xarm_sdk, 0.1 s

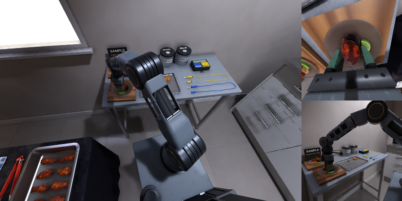R 568 193 54, 0 0 -100, -96 27 0, 50. Base. Camera 8 146 645, 54 -16 -83, -28 -96 0
arm.set_servo_cartesian([568.4, 192.7, 53.7, -179.9, -0.1, -106.0])
arm.set_gripper_position(455)
base.move(0.0, 0.0, 0.0)

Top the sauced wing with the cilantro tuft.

arm.set_servo_cartesian([568.3, 188.7, 66.6, -179.9, -0.1, -106.5])
